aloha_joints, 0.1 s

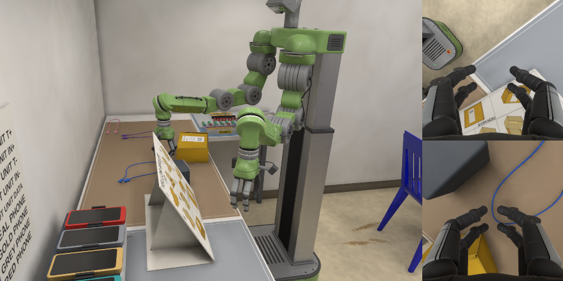R joints -22 24 50 25 44 -125 88, 589 10 861, 0 0 -100, 92 -39 0, 16, tips 19 -16 147, 18 16 146, -18 16 146, -18 -16 146. L joints 51 -1 77 40 68 -157 -109, 371 556 935, 0 0 -100, 60 80 0, 59, tips 18 38 146, 18 -38 146, -18 -38 146, -18 38 147. Torso joints 672. Base. Camera 658 1393 1464, -19 -92 -35, -98 19 3
[0.889, -0.018, 1.348, 0.701, 1.186, -2.743, -1.911, 0.47, 0.018, 0.038, 0.146, 0.018, -0.038, 0.146, -0.018, -0.038, 0.146, -0.018, 0.038, 0.147, -0.385, 0.425, 0.880, 0.442, 0.765, -2.177, 1.543, 0.13, 0.019, -0.016, 0.147, 0.018, 0.016, 0.146, -0.018, 0.016, 0.146, -0.018, -0.016, 0.146, 0.672, 0.000, 0.000, 0.000]

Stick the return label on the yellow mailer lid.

[0.889, -0.012, 1.341, 0.699, 1.185, -2.742, -1.912, 0.47, 0.018, 0.038, 0.146, 0.018, -0.037, 0.146, -0.018, -0.038, 0.147, -0.018, 0.038, 0.147, -0.384, 0.421, 0.823, 0.463, 0.720, -2.101, 1.497, 0.13, 0.019, -0.016, 0.146, 0.018, 0.016, 0.146, -0.018, 0.016, 0.146, -0.018, -0.016, 0.146, 0.672, 0.000, 0.000, 0.000]
